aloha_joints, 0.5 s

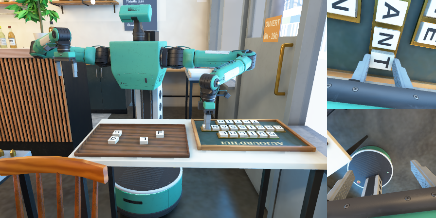R joints 109 70 -84 133 -69 102 -104, 387 -299 255, 0 0 -100, -18 -98 0, 110. L joints 101 90 -113 122 83 -79 135, 409 473 40, 1 0 -100, 98 22 1, 43. Torso joints 567. Base. Camera 1423 530 429, -92 -25 -30, -26 97 -1
[1.755, 1.577, -1.979, 2.129, 1.445, -1.372, 2.358, 0.39, 1.895, 1.223, -1.472, 2.317, -1.211, 1.783, -1.817, 1.00, 0.567, 0.000, 0.000, 0.000]

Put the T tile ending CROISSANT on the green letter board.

[1.746, 1.573, -1.984, 2.126, 1.439, -1.362, 2.360, 0.53, 1.895, 1.222, -1.472, 2.316, -1.211, 1.783, -1.817, 1.00, 0.566, 0.000, 0.000, 0.000]
